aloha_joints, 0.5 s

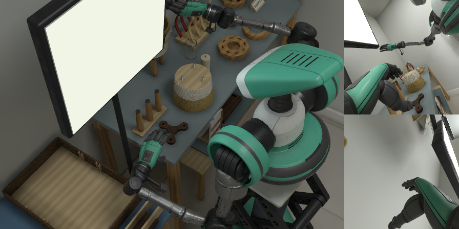R joints 74 55 -54 110 -5 -15 -17, 629 -140 502, 92 -9 37, 7 100 7, 96, tips 15 -12 123, 21 106 124, 4 106 125, -13 107 122, -28 104 102. L joints -6 14 36 120 111 -97 -59, 330 235 178, 21 -74 -64, -25 59 -77, 78, tips 15 0 124, 21 -93 125, 4 -93 125, -12 -94 122, -28 -95 107. Torso joints 275. Base. Camera -351 832 1506, 45 -43 -78, -72 -69 -4
[-0.108, 0.252, 0.625, 2.092, 1.935, -1.686, -1.036, 0.81, 0.015, 0.000, 0.124, 0.021, -0.093, 0.125, 0.004, -0.093, 0.125, -0.012, -0.094, 0.122, -0.028, -0.095, 0.107, 1.291, 0.956, -0.947, 1.923, -0.087, -0.268, -0.295, 1.00, 0.015, -0.012, 0.123, 0.021, 0.106, 0.124, 0.004, 0.106, 0.125, -0.013, 0.107, 0.122, -0.028, 0.104, 0.102, 0.275, 0.000, 0.000, 0.000]

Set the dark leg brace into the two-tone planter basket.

[-0.108, 0.252, 0.626, 2.092, 1.935, -1.686, -1.036, 0.81, 0.015, 0.000, 0.125, 0.021, -0.093, 0.125, 0.004, -0.094, 0.125, -0.012, -0.094, 0.122, -0.028, -0.095, 0.107, 1.709, 0.856, -1.522, 1.812, 0.481, -0.198, -0.346, 1.00, 0.015, -0.012, 0.123, 0.021, 0.106, 0.124, 0.004, 0.106, 0.125, -0.013, 0.107, 0.122, -0.028, 0.104, 0.102, 0.275, 0.000, 0.000, 0.000]
